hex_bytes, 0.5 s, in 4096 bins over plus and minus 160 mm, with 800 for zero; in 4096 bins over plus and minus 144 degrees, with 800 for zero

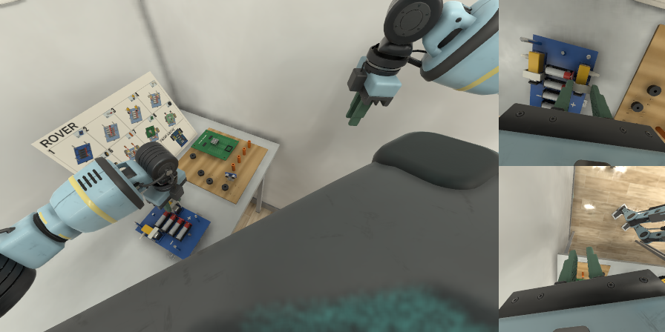R 260 305 375, 0 100 0, -10 0 -100, 19. L -244 548 256, -15 99 -4, 43 10 90, 33. Base. Camera 1372, 0 81 59, 100 0 0

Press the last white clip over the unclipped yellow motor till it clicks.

800800800800800800D4C7FD7D780E7FD85F7FEFD8800800800
